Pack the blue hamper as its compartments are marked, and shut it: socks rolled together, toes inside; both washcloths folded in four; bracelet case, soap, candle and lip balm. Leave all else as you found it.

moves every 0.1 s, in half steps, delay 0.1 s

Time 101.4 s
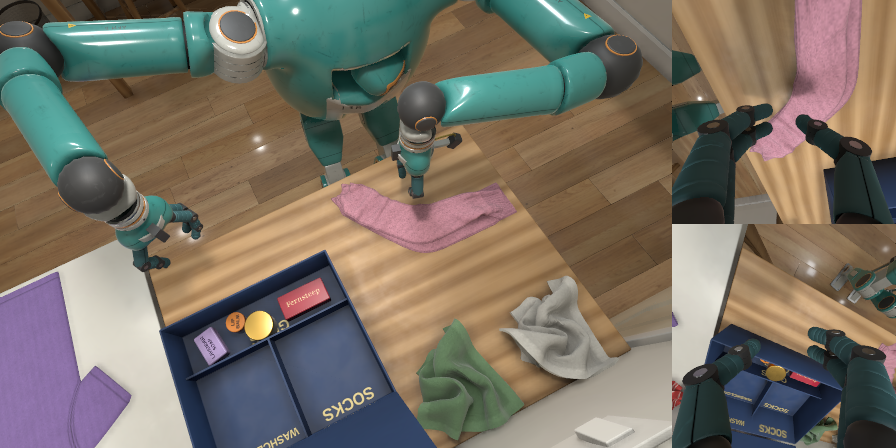C567 R412665310500600500558500582052t500465645i512534647m488534647e370610370 L520688349500600500518500402025t500522645i512480646m488480646e592634365

L457504506501468502500
L457506506501468502500
L455508506500468500500
L455508506500468500500
L457508507498468501500e460496487
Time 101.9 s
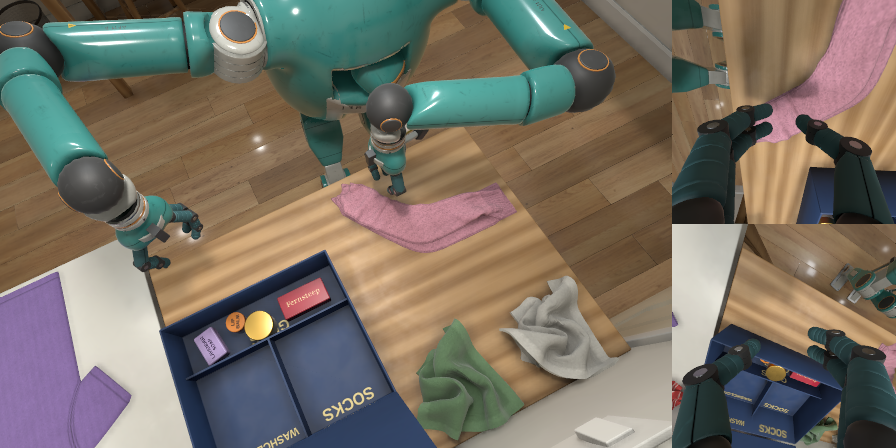C567 R412665310500600500558500582052t500465645i512534647m488534647e370610370 L507689351500600501548500412025t500522645i512480646m488480646e581635360

L459510507498468501500e465496489
L459512507500466500500
L461516506501466502500
L463516505501468502500
L466518506500468500500
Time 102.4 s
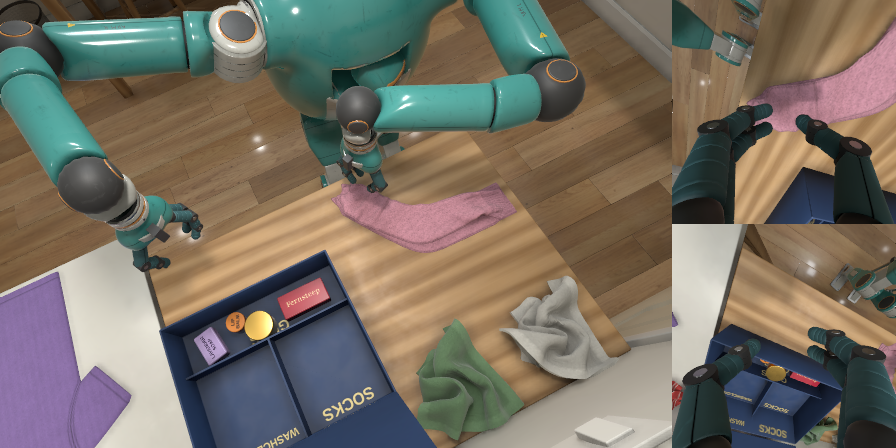C567 R412665310500600500558500582052t500465645i512534647m488534647e370610370 L496692353500600500573500431025t500522645i512480646m488480646e570635357

L470520506500470500500
L472534506500476500500
L476548504500484500500
L484550503500492500500
L490542502
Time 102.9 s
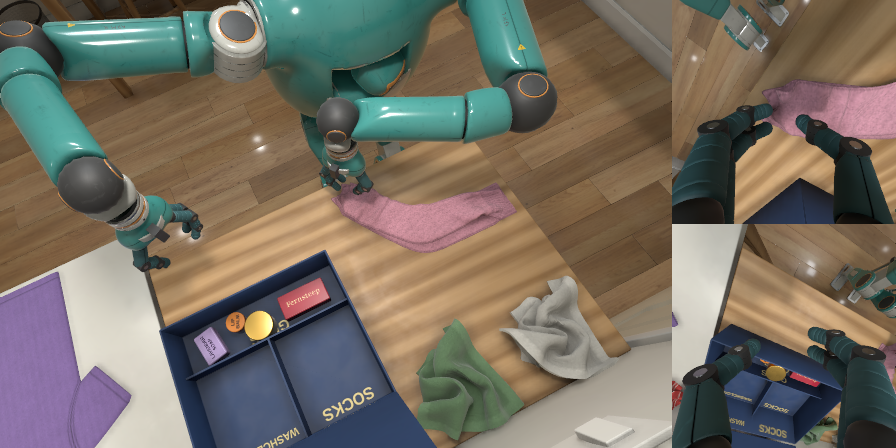C567 R412665310500600500558500582052t500465645i512534647m488534647e370610370 L488701354501600500587499451025t500522645i512480646m488480646e562640355

L496526502
hold
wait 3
L500500500
L500502500
hold
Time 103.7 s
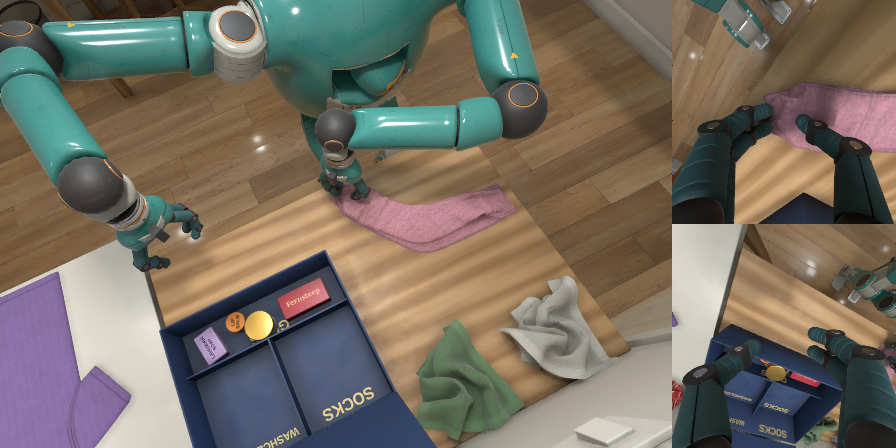C567 R412665310500600500558500582052t500465645i512534647m488534647e370610370 L486707355501600500588500452025t500522645i512480646m488480646e561644356

L500502500
L500502500
L500504500
hold
L500502500
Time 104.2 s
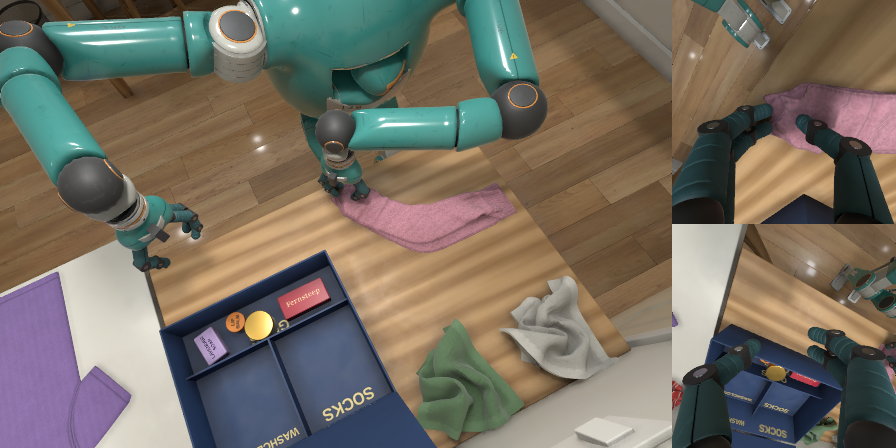C567 R412665310500600500558500582052t500465645i512534647m488534647e370610370 L486708355501600500588500452025t500522645i512480646m488480646e560644356

L500502500
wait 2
Lt500497500i500504500m500504500
L502502499t500496500
L504502498i500504500m500505500
L504502498t500496500i500504500m500505500
L504502498t500496500i500504500m500505500
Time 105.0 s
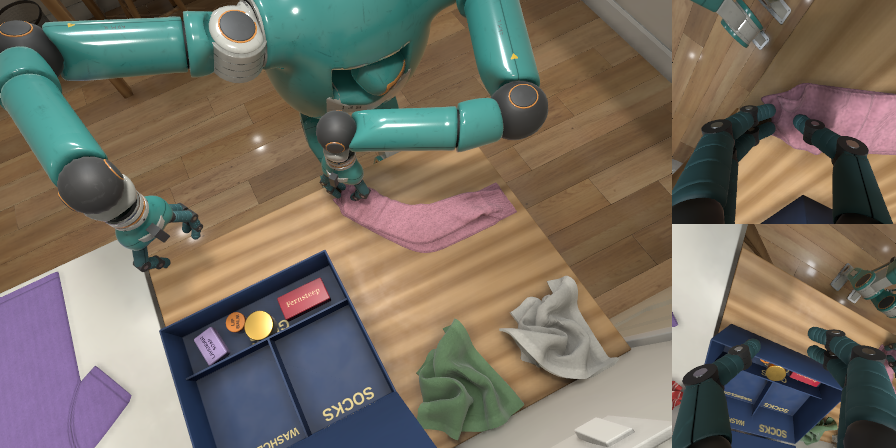C567 R412665310500600500558500582052t500465645i512534647m488534647e370610370 L487708354501600500588499452018t500519645i512483646m488484646e561644356

L506502498t500496500i500504500m500505500
L506502498t500496500i500505500m500505500
L504502498t500496500i500505500m500505500
L504502498t500496500i500505500m500505500
L504502498t500496500i500505500m500505500
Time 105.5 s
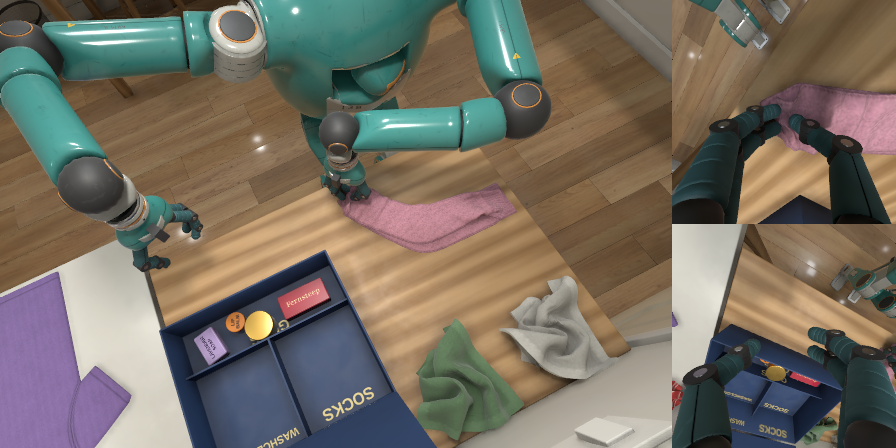C567 R412665310500600500558500582052t500465645i512534647m488534647e370610370 L488708354501600500588499452007t500514645i512489647m488490647e562644356

L504502498t500496500i500505500m500505500
Lt500496500i500505500m500505500
Lt500495500i500505500m500506500
Lt500495500i500506500m500506500
Lt500497500m500505499
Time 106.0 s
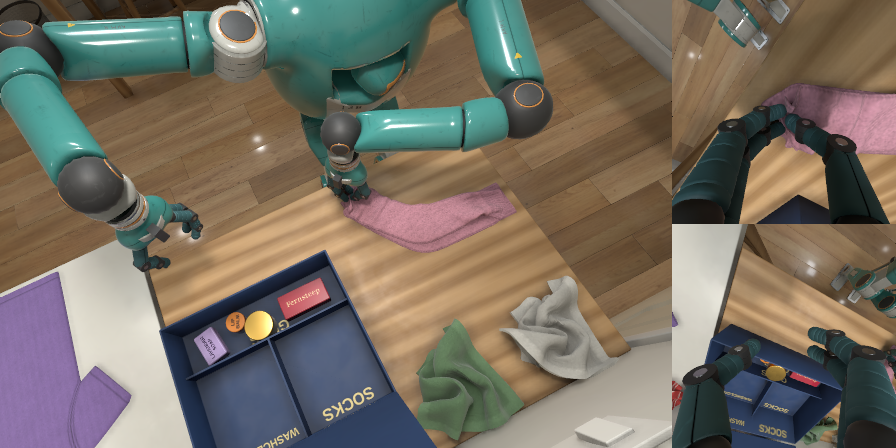C567 R412665310500600500558500582052t500465645i512534647m488534647e370610370 L489708353501600500588500452000t500510646i512495647m488495648e563644356

Lt500493497i500506498m500507497
Lt500486493i500510495m500513494
Lt500481490i500513493m500516492
Lt500482491i500511494
hold
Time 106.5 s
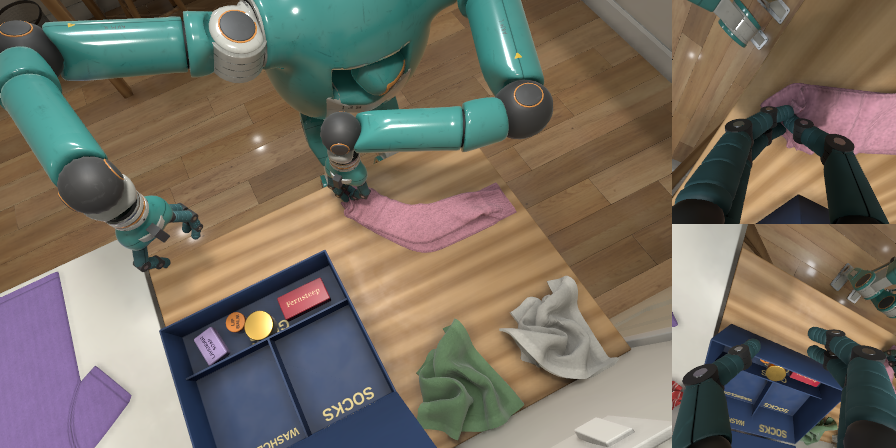C567 R412665310500600500558500582052t500465645i512534647m488534647e370610370 L489708353501600500588500452000t500507645i512503644m488496648e563644356

Li500507496
hold
L502502499501500502500
L502498499502498504500
L502494499503498507500
L504488498506500513500
L506484498510500518500
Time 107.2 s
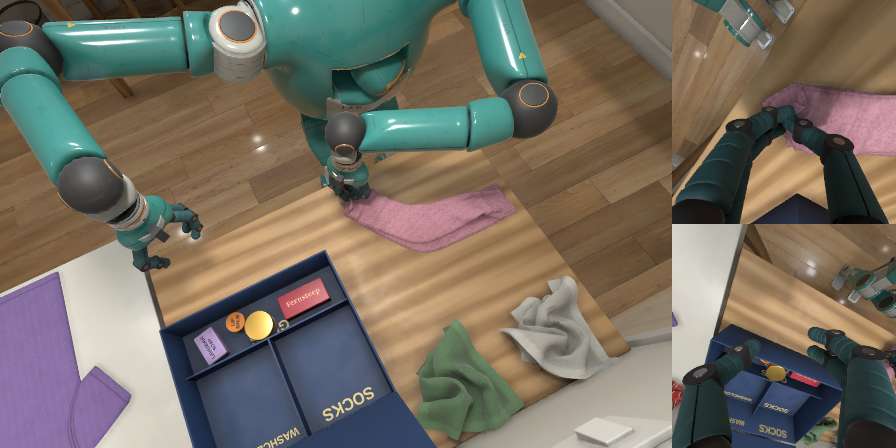C567 R412665310500600500558500582052t500465645i512534647m488534647e370610370 L489707353496600502588504453000t500507645i512504644m488496648e565645356

L507482495511500521500
L510484493512500523500
L513486494513500525500
L515488494513500525500
L512490493511500521500
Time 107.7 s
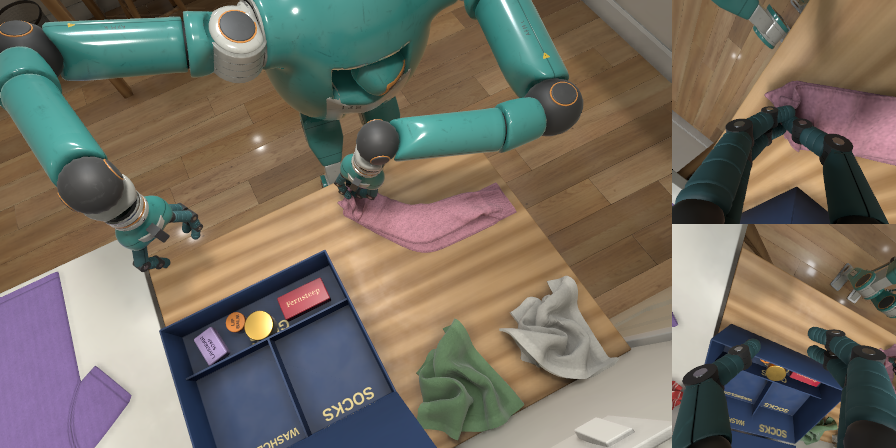C567 R412665310500600500558500582052t500465645i512534647m488534647e370610370 L491702352475596513585528455000t500506645i512504644m488496648e577649360

L508496494508500514500
L506500498503500507500
hold
hold
hold
L503500497504500505500
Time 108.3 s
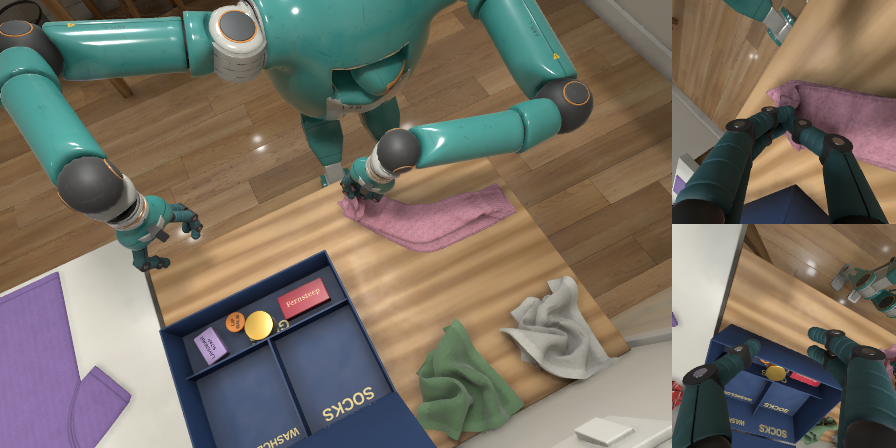C567 R412665310500600500558500582052t500465645i512534647m488534647e370610370 L493701351466593517582538456000t500506645i512504644m488496648e583653363

L510500493507500512500
L518502492511500521500
L522504490513500525500
L521506489513500525500
L519508488513500525500
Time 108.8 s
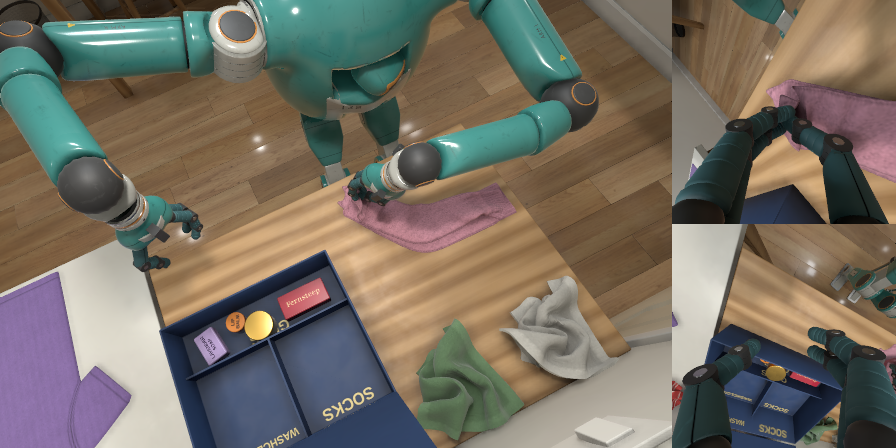C567 R412665310500600500558500582052t500465645i512534647m488534647e370610370 L496701350454585524575552460000t500506645i512504644m488496648e590659367

L518512490512500523500
L517514493511500519500
L515514494508500514500
L508510494504500509500
L503504497502500504500
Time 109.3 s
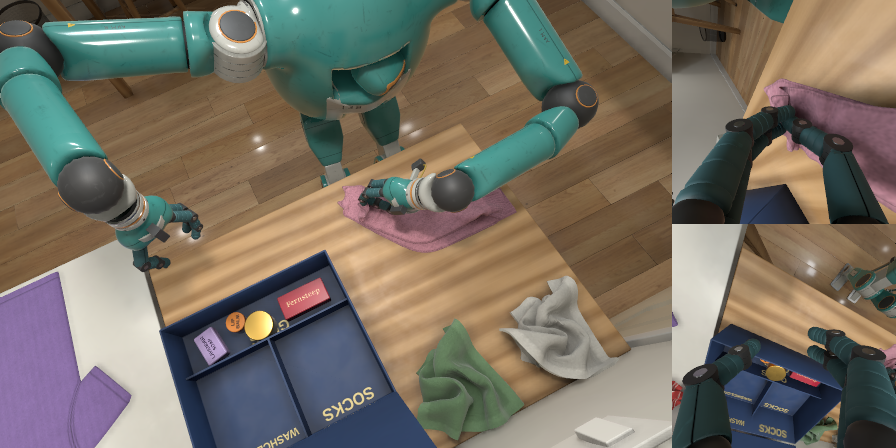C567 R412665310500600500558500582052t500465645i512534647m488534647e370610370 L500704348438572533563570466000t500506645i512504644m488496648e595668374

L502502499
hold
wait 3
L502500499
L506500498
L510500493
